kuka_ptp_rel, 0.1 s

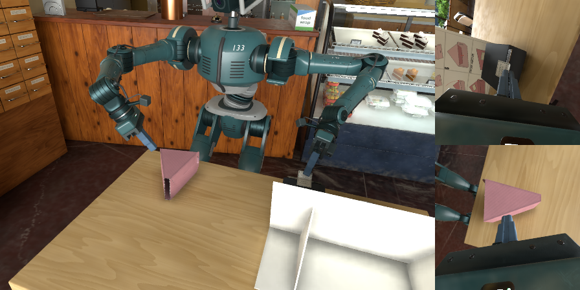R joints 92 17 -93 51 -54 86 -86, 562 -51 134, -24 49 -84, 89 46 1, 0. L joints 74 103 -95 125 -118 22 -54, 429 402 89, 76 -19 -63, -65 -6 -76, 0. Torso joints 329. Base. Camera 1206 406 602, -80 -31 -51, -38 93 4

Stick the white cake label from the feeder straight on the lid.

R: PTP_REL {A1 0.02, A2 0.08, A3 0.00, A4 0.16, A5 0.00, A6 -0.05, A7 0.06}
L: PTP_REL {A1 0.11, A2 -0.05, A3 0.15, A4 0.12, A5 -0.04, A6 0.26, A7 0.16}
L: GRIP(0.4)
